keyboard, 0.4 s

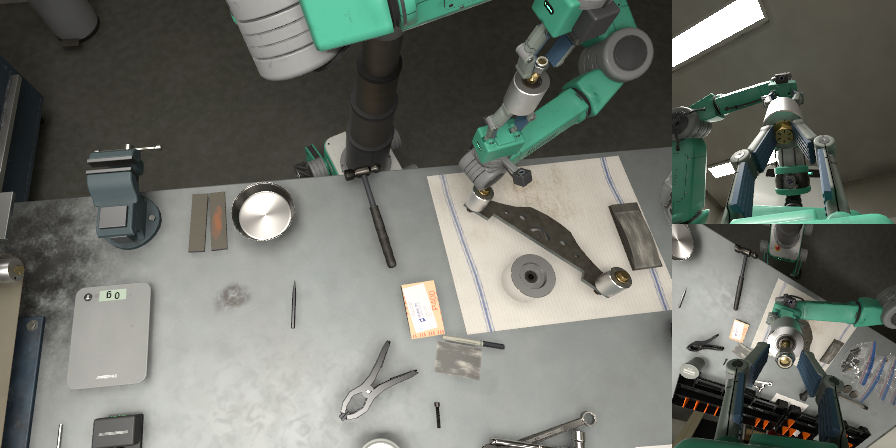R 278 488 412, 6 100 2, 93 -6 37, 35. L 288 596 413, -6 -100 -3, 96 -6 26, 19. Base. Camera 1010, 0 94 34, 100 0 0

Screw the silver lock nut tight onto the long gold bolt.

R> s1 k3 q41 L> a2 f1 i3 e41 j1 x19
